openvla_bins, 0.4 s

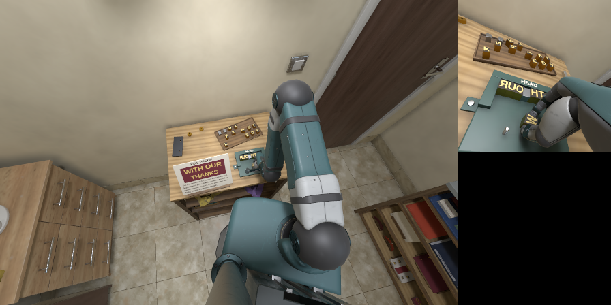R 135 68 995, -22 41 88, 20 -87 46, 5, tips 15 32 124, 16 59 125, 6 44 66. Base. Head 14 63. Camera 950, 0 -45 -89

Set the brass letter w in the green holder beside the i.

129 128 129 145 111 199 0 128 128 128 128 128 128 128 128 127 128 128 128 128 128
